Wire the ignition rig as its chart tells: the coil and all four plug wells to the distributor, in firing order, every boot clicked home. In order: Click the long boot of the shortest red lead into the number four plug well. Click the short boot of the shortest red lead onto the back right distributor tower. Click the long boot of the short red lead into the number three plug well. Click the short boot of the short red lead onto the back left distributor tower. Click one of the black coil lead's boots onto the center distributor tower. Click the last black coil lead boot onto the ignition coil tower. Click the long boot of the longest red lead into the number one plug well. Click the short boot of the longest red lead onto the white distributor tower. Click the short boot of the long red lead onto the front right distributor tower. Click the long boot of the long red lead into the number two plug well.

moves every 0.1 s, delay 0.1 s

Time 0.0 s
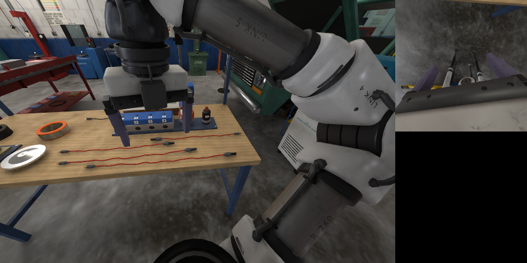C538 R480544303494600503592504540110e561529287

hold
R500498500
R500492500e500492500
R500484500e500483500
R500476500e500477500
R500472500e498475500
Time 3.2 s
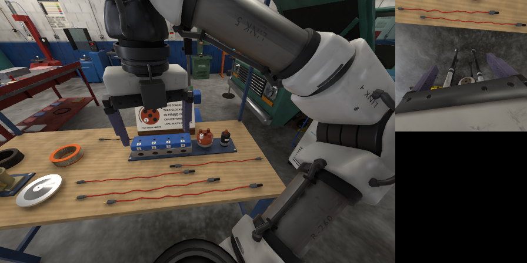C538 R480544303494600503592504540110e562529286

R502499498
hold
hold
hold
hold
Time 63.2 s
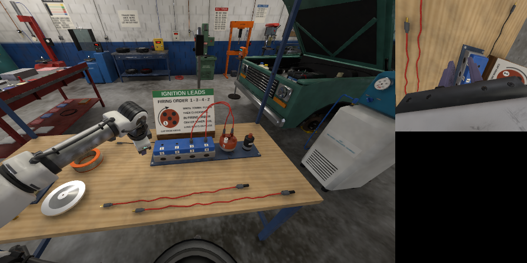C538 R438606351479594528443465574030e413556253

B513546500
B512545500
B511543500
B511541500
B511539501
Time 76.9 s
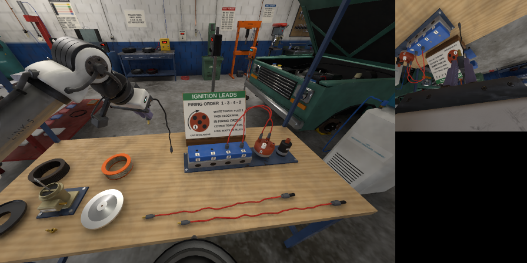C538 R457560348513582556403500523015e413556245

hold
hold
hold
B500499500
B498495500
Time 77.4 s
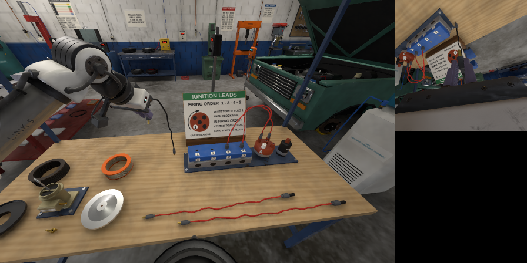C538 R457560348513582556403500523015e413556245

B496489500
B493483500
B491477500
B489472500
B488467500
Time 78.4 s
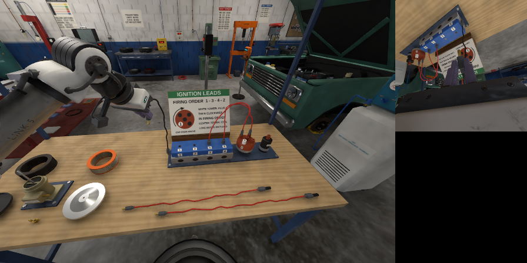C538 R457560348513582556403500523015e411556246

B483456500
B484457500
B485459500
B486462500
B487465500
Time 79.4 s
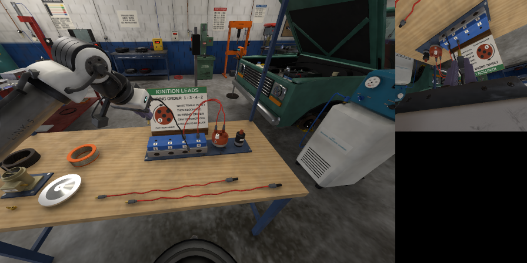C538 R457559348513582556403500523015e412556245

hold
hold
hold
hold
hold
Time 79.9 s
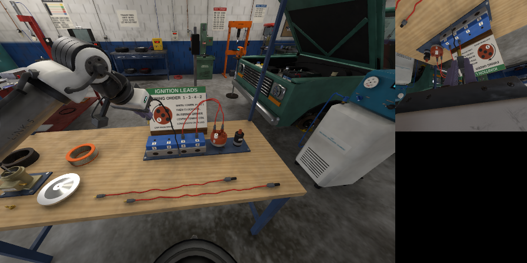C538 R457560348513582556403500523015e413556245

hold
hold
hold
R514501500
R529502501
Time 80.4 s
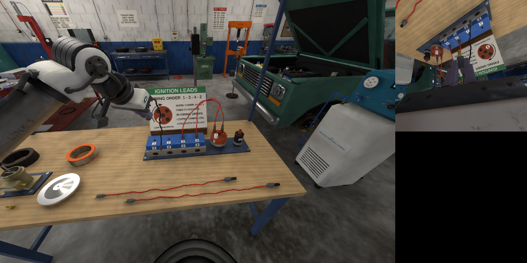C538 R458560348513582556403500523015e413555246

R544503502e505484513
R552503502501500500500e508479517
R558504501e510477521
R560504501e510484533
R561504501501501499500e511490542
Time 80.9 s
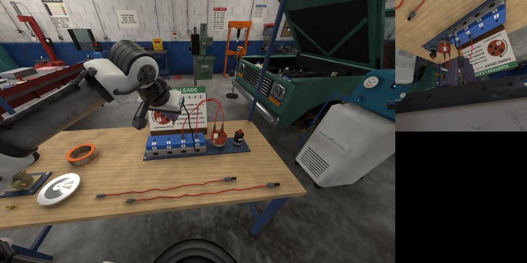C538 R482561349512582556403499523015e416547253

R560504502e513497552
R560504502e518501560
R560504502e524504566
R561504502501500499500e531503565
R561504502e537500561
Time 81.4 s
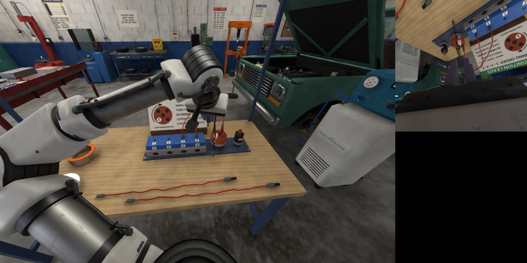C538 R513563350513581557403500523015e425545280

R561503501e543500558
R560503501501500500500e548495550
R560504502e552498547
R560504502e554497541
R560504501501500499500
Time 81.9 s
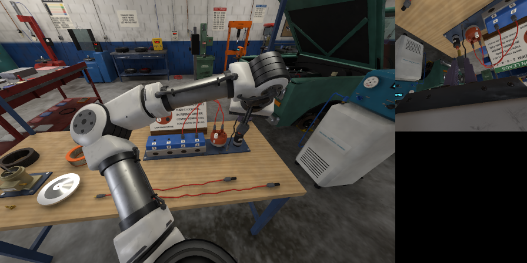C538 R544566351513581557403500523015e447544309

R558503501e553495527
R554503501e553503526
R550506502
R544511504502500499500
R536516506503499499500
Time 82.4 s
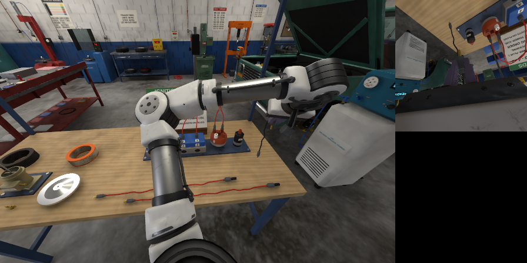C538 R572568352513580558403500522015e475543324

R519524509504497499500
R501530512505496499500e501509504
R485531516506495499500e486510501
R475528519506494500500e479510499
R468525523506494500500e474510497
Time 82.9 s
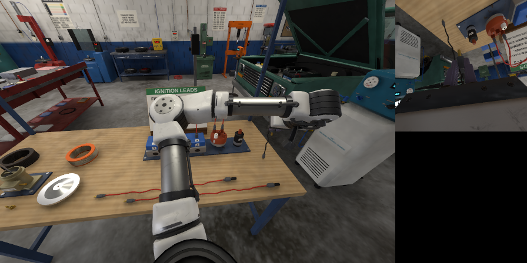C538 R576582358510575565401499516015e481546327

R464522527507493500500e470510496
R458520530508492499500e468510493
R455518533508492499500e467511491
R454517536508491499500e468511490
R455518537509491500500e472512491
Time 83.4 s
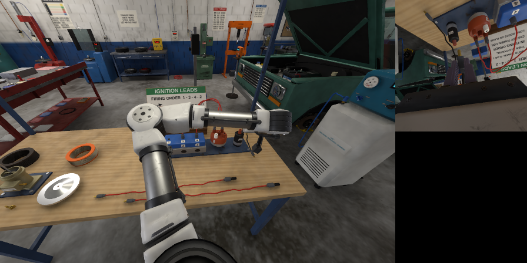C538 R555592373501566575400499503015e466552324

R459521540509492500500e479515494
R465523543508492500500e485517498
R475527547506494499500e493519502
R483530549504496500500e501521506
R489531548e505523508
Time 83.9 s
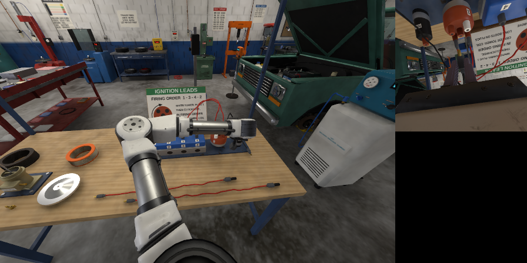C538 R537605395491556582401500489015e456560322

R494529544e507520508
R497524537e508516507
R498518528e508513506
R499511516e504507503
Re501503501
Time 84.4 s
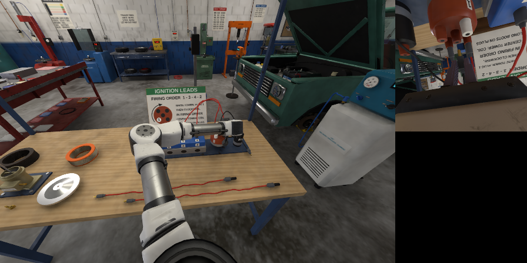C538 R534618414490555583401499488015e460569326

hold
hold
hold
R501507501
R501513501
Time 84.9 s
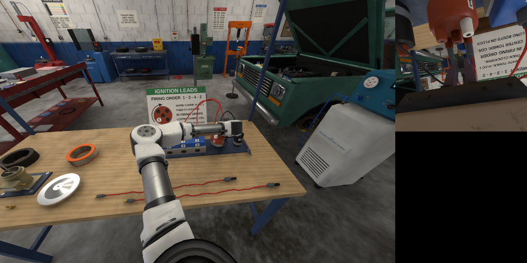C538 R534618415490555583401500488015e460570326

R500515500
R500513500
R500513500
R500516500e501507501
R500519502e501508501
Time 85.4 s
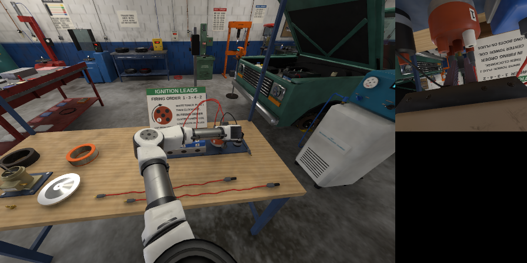C538 R534624415490554583401500488015e461574327

R500518502e501508501
R500518503e502505501
Re502502501
hold
hold
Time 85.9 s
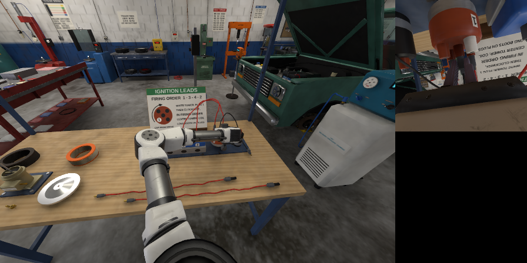C538 R534626416490552585401500488015e461576328

R501509501
R501505500
R501501500
R501499500
R501498500
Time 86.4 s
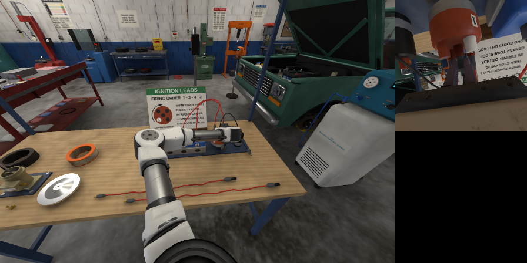C538 R534626415490554583401499488015e461575327

hold
hold
R501500500
R501501500500500499515
hold
hold
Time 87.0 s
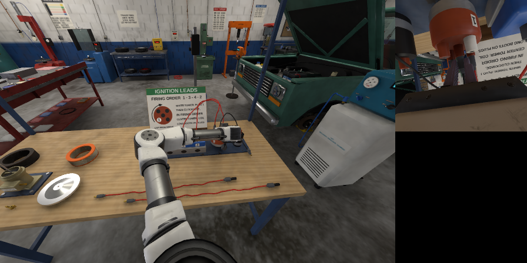C538 R534626415490555583401500488017e461575327

hold
R499501500
hold
hold
hold
R501491485
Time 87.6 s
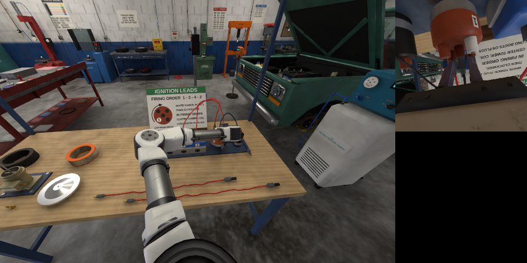C538 R534627415490555583401500488030e461575327

R503480470e491484494
R505470457e489477492
R506466450e491477492
R506463445e491476491
R508462444499500499500e492476491
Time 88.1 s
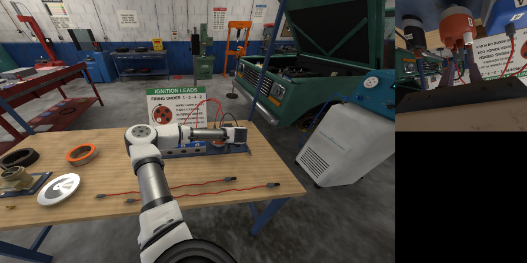C538 R536616399490555583401500488030e457568324

R513461446495500494500e496481493
R522465453491499489500e502487498
R537487474488499485500e516505510
R551514496486499483500e529522520
R554536514485499482500
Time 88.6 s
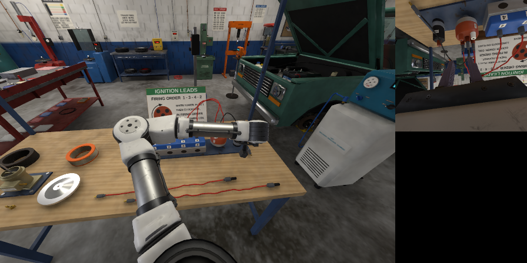C538 R546600376498564577402513487030e457561323

R549547521485500482500
R542553523486500482500e520549512
R538555522487500482500e517548507
R533555520487500483500e514547503
R527553518488500485500e512544500
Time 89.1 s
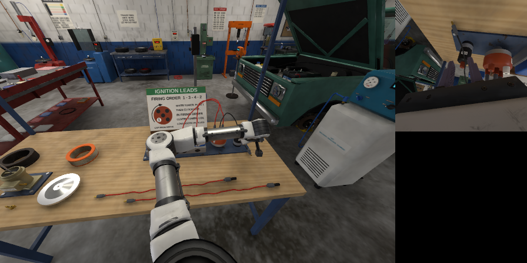C538 R570623385520579558410538479030e470583331

R519546515492500489500e509535498
R512537510495500493500e507525498
R506521505
R502507502
hold
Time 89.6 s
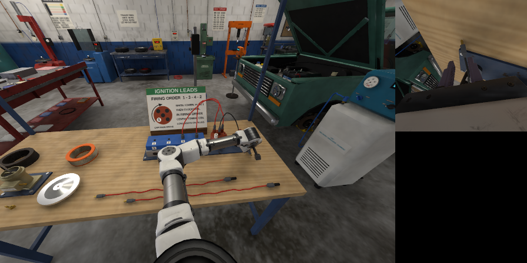C538 R579643392533581547417550473030e475598331

hold
R503513506
R506525510
R508530512
R507526510e511509500
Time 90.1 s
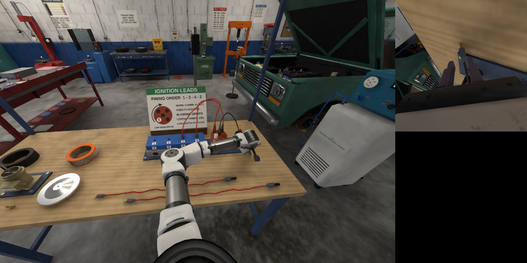C538 R581650394533581548418550473030e477601330

R506519509
R505514507
R503509504
hold
hold
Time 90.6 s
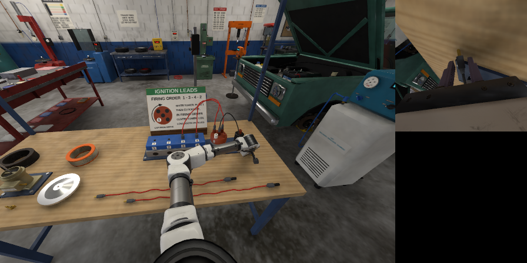C538 R583658398533581548418550473030e482605331

R500499500501500500470
R500500500
hold
hold
hold
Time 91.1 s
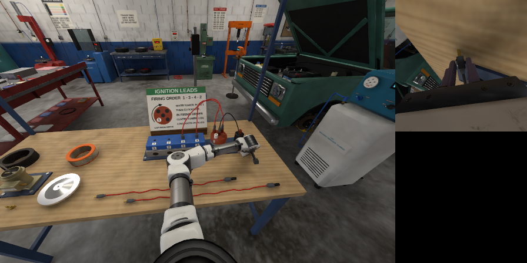C538 R583658398533581548418550474015e482605331

hold
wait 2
R499486500501501501500
R499472500502502503500e498483504
R497458501506503506500e499472507
R496451501510504510500e500466507
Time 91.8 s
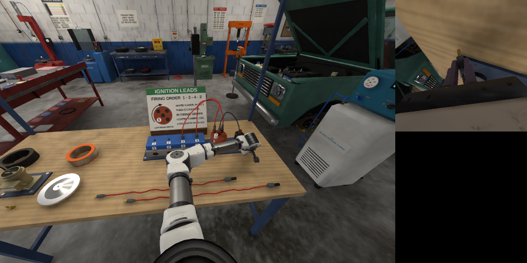C538 R583653398533581549416549475015e481602331

R492444502513504513500e500461506
R490440502515505516500e499457504
R486440503517506517500
R482443507517507517500e494456499
R477455520517506517500e492463497
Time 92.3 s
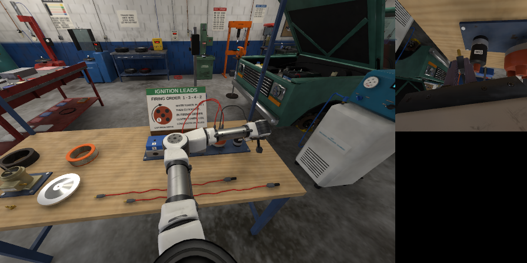C538 R578625399519573565405531493015e480583334

R475470532516506516500e495472497
R481493539514505514500e500489499
R491511539512504512500e508503502
R498519533508503508500e513510504
R501518524504502504500e510511503
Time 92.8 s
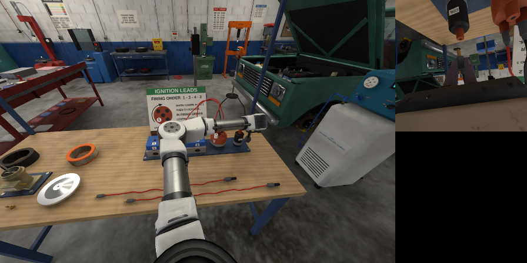C538 R569613414509558581400505507015e480572333

R501511513502501501500e507506502
Re503504501
hold
hold
hold
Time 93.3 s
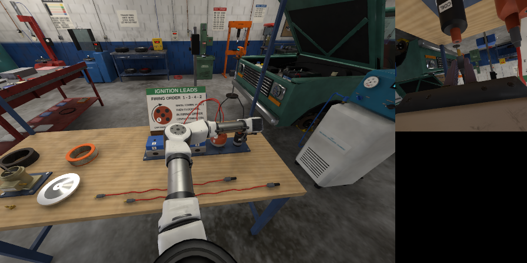C538 R569618421508555583400501509015e482574334

R500507500
R499513500
R499515500
R500513500
R500513500
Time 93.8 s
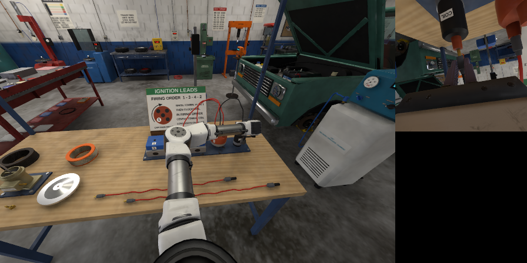C538 R569622421508555583400501509015e482577334

R500516500e503506501
R500519502e503507501
R500518503e504506501
R500518504e503507501
hold
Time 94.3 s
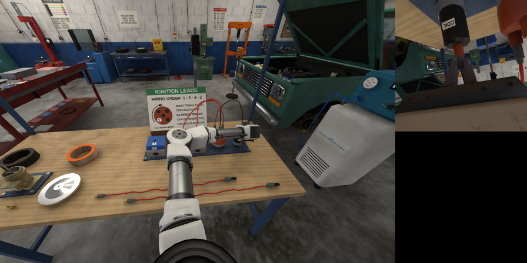C538 R569626421508554584400501510015e483580335

hold
hold
R500509502
R500504501
R500501501
R500498501
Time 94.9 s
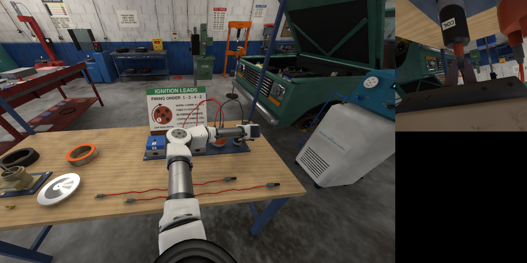C538 R569626421508554583400501509015e483579334

hold
hold
R500499501
R500501501501500500515
hold
hold
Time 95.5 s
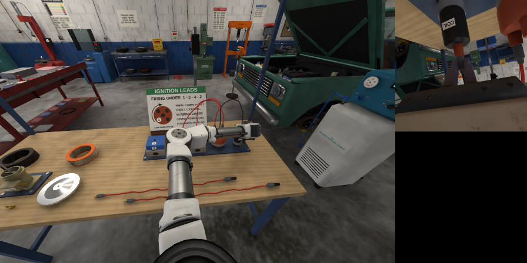C538 R569626421508555583400501510015e483579334

hold
hold
R500500499
hold
hold
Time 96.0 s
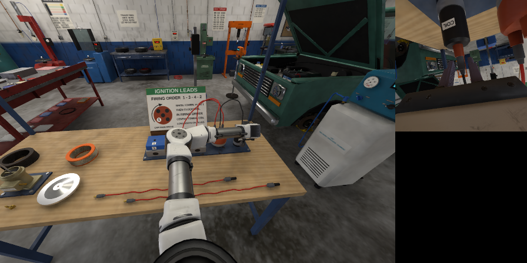C538 R569626421508555583400501509030e483579334

hold
R498491486
R497481471e487486497
R496471459e482479495
R495467452e483476494
R494465448499499499500e483476493
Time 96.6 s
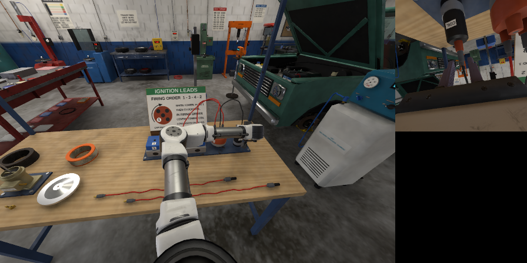C538 R568620411508555583400501510030e478575333

R494463447497498498500e485475492
R495462450492494495500e492478494
R497464455487489491505e497483496
R498468461483486488500
R500474465481485487510
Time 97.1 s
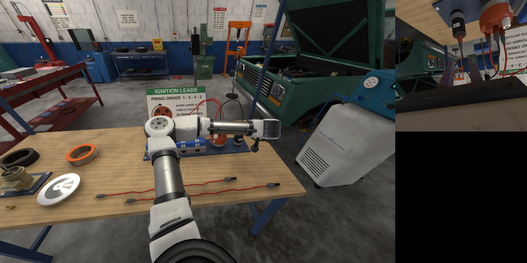C538 R565601385506562578400509501030e472564330

R503479465480484486500
R506485464480484486504e512501504
R511497463481484486500e513505505
R514509464481484486500e511505504
R515522467481485486500e510516505
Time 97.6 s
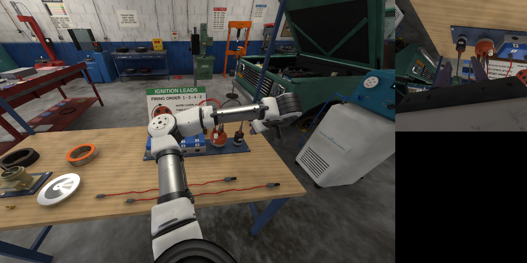C538 R567592367506583555409528468044e476564331

R515528473480485486500e506525505
R515534477480485486500e505534505
R514536480481485486500e503536503
R514536482481485486500
R513537485481485486500
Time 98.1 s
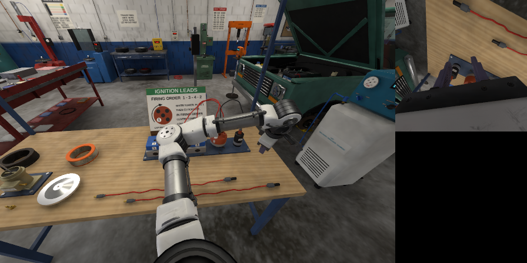C538 R575607353517595528430531436044e479577333

R513537487481485486500
R512538488481484486500e494543493
R512537489481485486500
R512537491482485486500
R513539492483486487500
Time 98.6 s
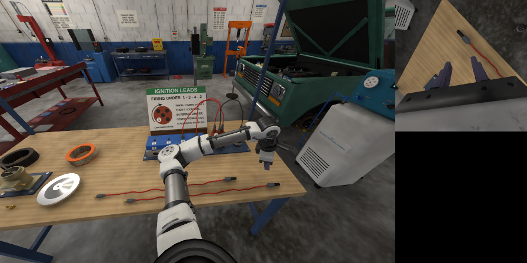C538 R582625346536593503458519411044e476599331

R512540493484487488500
R511538495487490491500e495538482
R508533496491493493500e497528485
R505520498496496496500
hold
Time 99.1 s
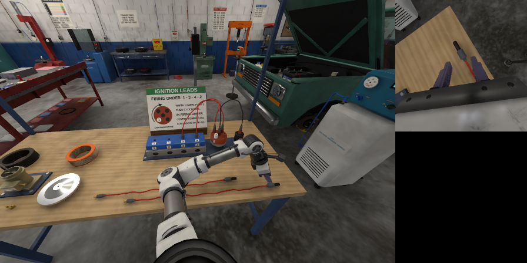C538 R588645343554584490480501402044e474621322

hold
hold
R506512499
R512525498500500501500
R515530497500501501500
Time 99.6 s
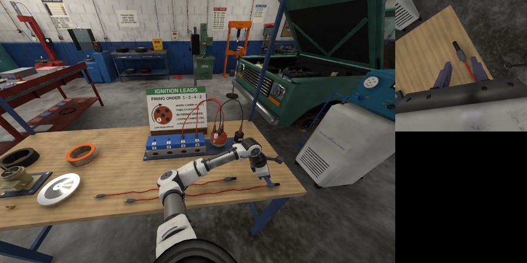C538 R589648343555583490481500402044e474624321

R513525497
R510519498e507506498
R508515498e505503499
R505509499
hold
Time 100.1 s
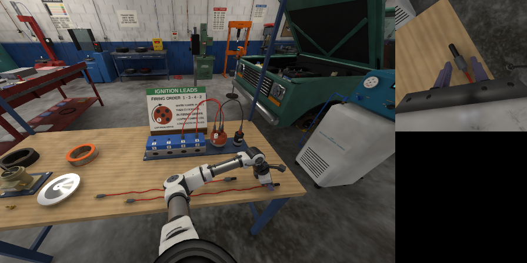C538 R595660342554583489480500402044e479628320

hold
R499500500500500500460
R499500500500500500460
R500500500499500500460
hold
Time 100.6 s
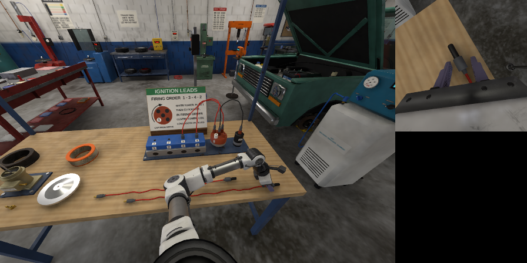C538 R595661341554583489480500402035e479628319

R500500500500500500472
hold
hold
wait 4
R500485500501501502500
R498468500502501504500
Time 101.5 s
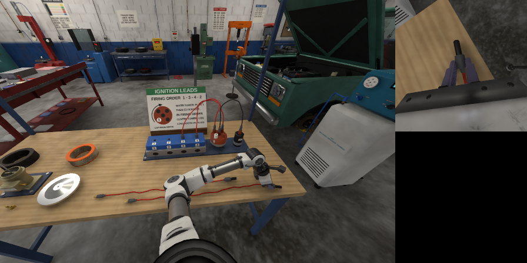C538 R595661341555583489480500402021e479628319

R493453501504503506500e503467519
R486447502506504509500e501458521
R474445505507505512500e497452520
R463448507508506514500e490453515
R451456509509507515500e482456509
